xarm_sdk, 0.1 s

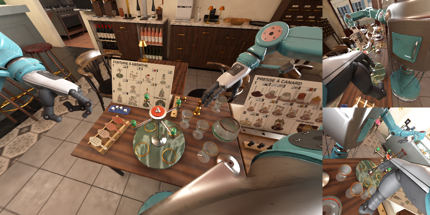R 320 -382 278, -3 1 -100, 12 99 0, 96, tips 16 -20 118, 21 114 120, 4 114 121. L 421 106 327, -46 13 -88, 26 97 0, 34, tips 15 -13 111, 16 -81 111, 6 -43 74. Base. Camera 149 -36 575, 60 -30 -74, -45 -89 0
right.set_servo_cartesian([319.7, -381.6, 278.1, 179.7, -1.6, 173.3])
right.set_gripper_position(850)
right.move_thumb(15.7, -20.3, 118.3)
right.move_index(20.9, 113.6, 119.6)
right.move_middle(4.2, 114.4, 120.8)
left.set_servo_cartesian([420.5, 105.7, 326.9, 179.7, -28.6, 165.3])
left.set_gripper_position(302)
left.move_thumb(15.3, -13.1, 110.7)
left.move_index(15.7, -80.9, 111.5)
left.move_middle(6.2, -43.4, 74.2)
base.move(0.0, 0.0, 0.0)

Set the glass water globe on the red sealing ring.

right.set_servo_cartesian([299.0, -418.2, 243.1, 179.9, -1.1, 172.3])
right.move_thumb(15.2, -20.4, 118.3)
right.move_index(21.7, 114.1, 119.4)
right.move_middle(4.2, 114.8, 121.2)
left.set_servo_cartesian([420.2, 105.6, 327.4, 179.6, -28.5, 165.3])
left.move_thumb(15.2, -13.1, 110.7)
left.move_index(15.6, -80.9, 111.5)
left.move_middle(6.2, -43.4, 74.3)
base.move(0.0, 0.1, 0.0)
